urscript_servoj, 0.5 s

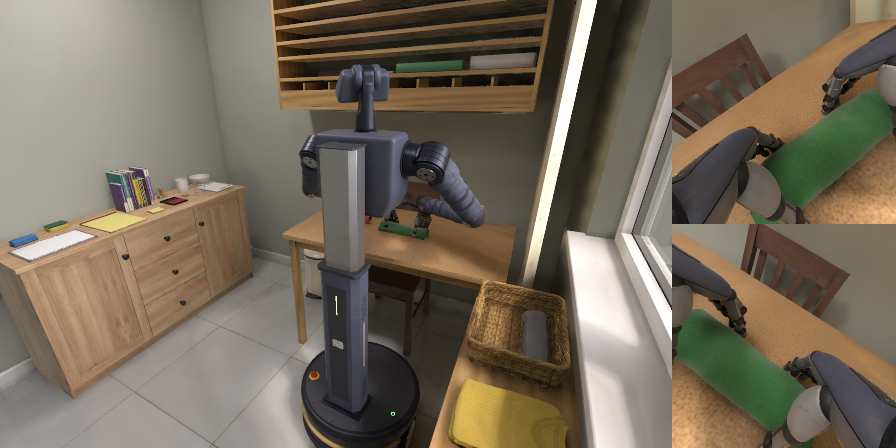R joints 39 24 -68 84 22 -50 59, 557 -35 67, -4 21 -98, 99 15 -1, 96, tips 15 -10 124, 21 103 125, 4 103 126, -13 104 121, -28 101 104. L joints 39 33 -67 86 32 -44 50, 561 102 68, -5 -21 -98, -98 19 1, 96, tips 15 10 124, 21 -102 126, 4 -103 125, -13 -103 122, -28 -102 104. Torso joints 762. Base. Camera -1010 -539 788, 78 49 -39, 52 -85 -3
servoj([0.6830, 0.4252, -1.1838, 1.4713, 0.3890, -0.8768, 1.0228]) # right
rq_move(0) # right
set_thumb([0.015, -0.010, 0.124]) # right
set_index([0.021, 0.103, 0.125]) # right
set_middle([0.004, 0.103, 0.126]) # right
set_ring([-0.013, 0.104, 0.121]) # right
set_little([-0.028, 0.101, 0.104]) # right
servoj([0.6846, 0.5844, -1.1666, 1.5039, 0.5520, -0.7713, 0.8742]) # left
rq_move(0) # left
set_thumb([0.015, 0.010, 0.124]) # left
set_index([0.021, -0.102, 0.126]) # left
set_middle([0.004, -0.103, 0.125]) # left
set_ring([-0.013, -0.103, 0.122]) # left
set_little([-0.028, -0.102, 0.104]) # left
set_torso([0.762])
set_base([0.000, 0.000, 0.0000])

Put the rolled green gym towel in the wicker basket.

servoj([0.6829, 0.4217, -1.1836, 1.4595, 0.3880, -0.8684, 1.0200]) # right
rq_move(56) # right
set_thumb([0.015, 0.003, 0.124]) # right
set_index([0.021, 0.092, 0.126]) # right
set_middle([0.004, 0.092, 0.125]) # right
set_ring([-0.013, 0.091, 0.121]) # right
set_little([-0.028, 0.090, 0.109]) # right
servoj([0.6844, 0.5795, -1.1669, 1.4917, 0.5510, -0.7650, 0.8712]) # left
rq_move(55) # left
set_thumb([0.015, -0.003, 0.125]) # left
set_index([0.021, -0.092, 0.125]) # left
set_middle([0.004, -0.091, 0.125]) # left
set_ring([-0.013, -0.091, 0.122]) # left
set_little([-0.028, -0.092, 0.109]) # left
set_base([0.000, 0.000, 0.0001])
